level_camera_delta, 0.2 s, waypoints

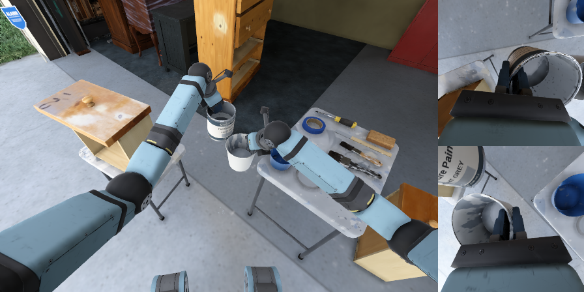R 127 532 454, -20 84 50, 97 11 21, 11. L -10 477 601, 29 93 24, 49 7 -87, 10. Camera 1338, 0 76 64, 100 0 0

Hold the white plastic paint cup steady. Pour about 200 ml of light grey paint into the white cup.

R537501488500499500489 L497499498499493499490
